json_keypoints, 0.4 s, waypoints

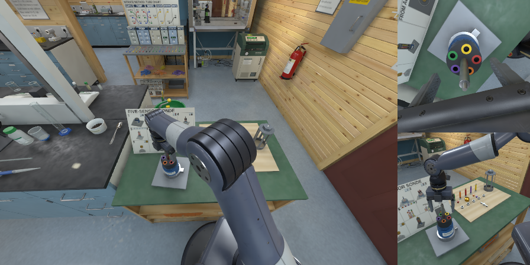R 223 528 210, -2 0 -100, -13 -99 0, 95. Base. Head 33 49. Camera 6 198 774, 56 36 -75, 54 -84 0
{"arm": {"points": [224.9, 527.5, 329.8, 230.4, 584.6, 209.8, 215.8, 470.8, 209.8]}, "base": [0.0, 0.0, 0.000], "head": [0.572, 0.847]}

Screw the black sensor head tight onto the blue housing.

{"arm": {"points": [277.7, 520.5, 287.9, 238.9, 582.8, 177.0, 224.3, 469.0, 177.5]}, "head": [0.570, 0.847]}
